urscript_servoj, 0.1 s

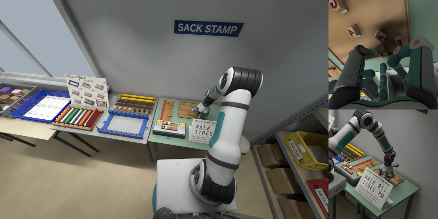R joints 19 42 102 10 36 148, 577 -148 57, 4 9 -99, -99 -9 -5, 29, tips 0 -26 147, 26 -9 109, 12 16 147, -12 17 147, -26 -8 108. Torso joints 731. Base. Camera 19 183 851, 62 -2 -78, -3 -100 0
servoj([0.3270, 0.7351, 1.7812, 0.1730, 0.6229, 2.5768])
rq_move(209)
set_thumb([0.000, -0.026, 0.147])
set_index([0.026, -0.009, 0.109])
set_middle([0.012, 0.016, 0.147])
set_ring([-0.012, 0.017, 0.147])
set_little([-0.026, -0.008, 0.108])
set_torso([0.731])
set_base([0.000, 0.000, 0.0000])

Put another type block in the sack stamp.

servoj([0.3267, 0.7497, 1.7777, 0.1757, 0.6123, 2.5736])
rq_move(208)
set_thumb([0.000, -0.027, 0.147])
set_ring([-0.012, 0.016, 0.147])
